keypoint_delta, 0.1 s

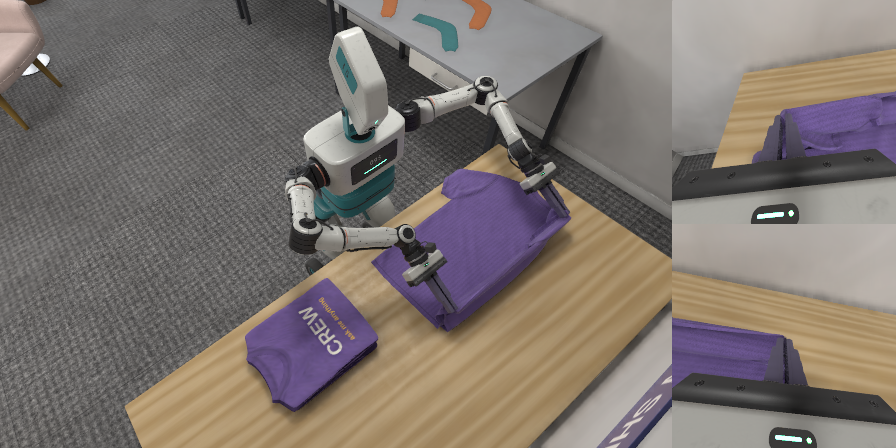R 242 1216 531, 52 51 -68, -78 -3 -62, 4. L 671 1228 866, 52 50 -69, -80 0 -61, 7. Base. Camera 2097, -7 82 57, 100 8 0

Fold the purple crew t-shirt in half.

R497504504497496496504496502 L498503503504497502497497497 B500500500
